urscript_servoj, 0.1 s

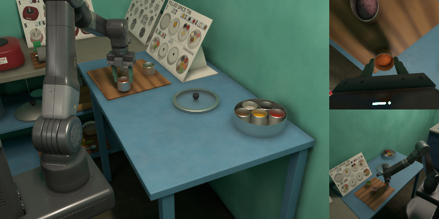R joints -49 34 84 0 62 2, 434 333 62, 0 0 -100, 74 -68 0, 55. Torso joints 337. Base. Camera -105 -955 743, 42 74 -52, 86 -51 -4
servoj([-0.8572, 0.6003, 1.4623, 0.0020, 1.0797, 0.0271])
rq_move(127)
set_torso([0.337])
set_base([0.000, 0.000, 0.0000])

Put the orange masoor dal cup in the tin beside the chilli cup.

servoj([-0.8447, 0.5513, 1.4211, 0.0019, 1.1701, 0.0104])
rq_move(150)
set_base([0.000, 0.000, 0.0001])
